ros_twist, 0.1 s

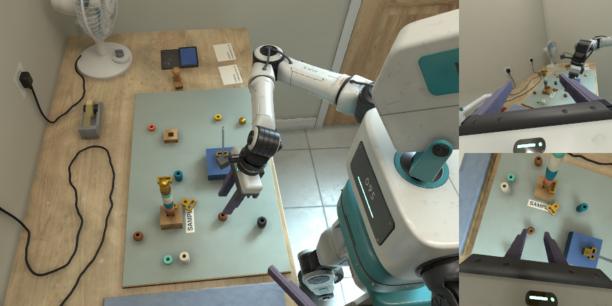R 429 -144 82, 34 3 -94, 12 -99 1, 46. L 424 175 292, 56 -83 -7, -83 -55 -6, 128. Base. Camera 488 386 1015, -7 -60 -80, -99 11 1

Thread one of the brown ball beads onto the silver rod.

right_twist: {linear: {x: 0.028, y: 0.042, z: -0.023}, angular: {x: 0.00, y: 0.00, z: 0.00}}
right_gripper: {position: 0.046}
left_twist: {linear: {x: 0.000, y: 0.000, z: 0.000}, angular: {x: 0.00, y: 0.00, z: 0.00}}
left_gripper: {position: 0.128}
cmd_vel: {linear: {x: 0.000, y: 0.000}, angular: {z: 0.00}}
